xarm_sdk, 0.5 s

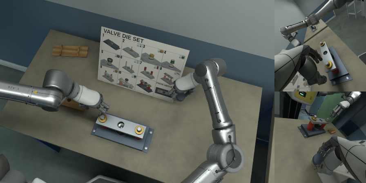R 661 -278 116, 0 -1 -100, -40 92 -1, 36, tips 14 24 134, 26 76 135, 8 76 135, -11 47 60. L 468 68 197, 3 -1 -100, -11 99 -1, 55, tips 13 -15 134, 25 -87 136, 7 -87 136, -11 -43 71. Base. Camera 174 -203 1157, 40 11 -91, 26 -97 -1
right.set_servo_cartesian([661.5, -278.1, 116.2, -179.5, 0.0, -156.6])
right.set_gripper_position(296)
right.move_thumb(14.2, 24.0, 134.1)
right.move_index(25.9, 76.5, 135.3)
right.move_middle(7.6, 76.3, 135.1)
right.move_ring(-11.0, 47.1, 60.0)
left.set_servo_cartesian([467.7, 67.8, 196.7, -179.5, 1.4, -173.9])
left.set_gripper_position(451)
left.move_thumb(12.8, -15.5, 134.2)
left.move_index(25.2, -86.9, 135.5)
left.move_middle(6.9, -86.5, 135.6)
left.move_ring(-11.2, -43.3, 70.8)
base.move(0.0, 0.0, 0.0)

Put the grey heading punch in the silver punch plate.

right.set_servo_cartesian([610.9, -169.0, 161.1, -179.9, -0.3, -146.9])
right.set_gripper_position(175)
right.move_thumb(15.2, 46.0, 128.2)
right.move_index(24.8, 65.7, 133.4)
right.move_middle(7.4, 66.1, 131.4)
right.move_ring(-10.9, 47.2, 60.0)
left.set_servo_cartesian([502.0, 155.4, 215.8, -179.9, 0.3, -173.9])
left.set_gripper_position(490)
left.move_thumb(12.5, -12.7, 134.2)
left.move_index(25.1, -88.5, 135.5)
left.move_middle(6.8, -88.8, 135.5)
left.move_ring(-11.1, -43.5, 71.7)
base.move(0.0, 0.1, 0.0)
